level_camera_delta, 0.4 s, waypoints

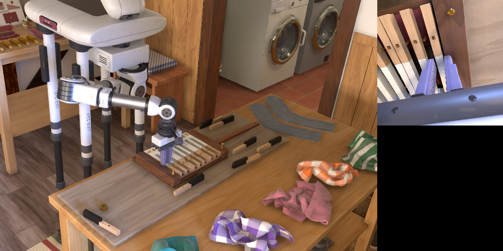R -19 975 1420, 1 100 0, -70 0 -71, 15. Base. Camera 1043, 3 50 87, 100 -7 0

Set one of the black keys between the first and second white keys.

R517483536500484501507 B500500500
